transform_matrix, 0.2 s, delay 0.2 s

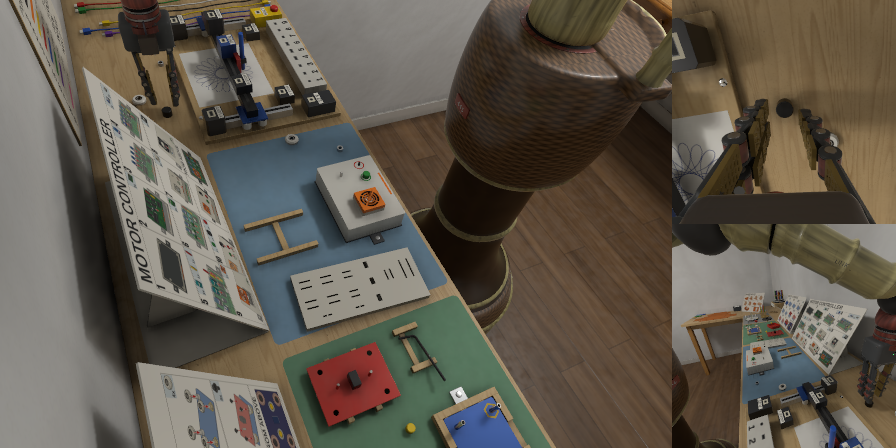R 849 -171 59, 0 1 -100, 100 1 0, 32. Base. Camera 775 703 755, -24 -54 -81, -96 27 10
matrix: -0.006 1.000 -0.004 0.849 1.000 0.006 0.012 -0.171 0.012 -0.003 -1.000 0.059; gripper: 0.032
base: 0.000 0.000 0.000

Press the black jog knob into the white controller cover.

matrix: -0.006 1.000 0.008 0.851 1.000 0.006 0.008 -0.171 0.008 0.008 -1.000 0.044
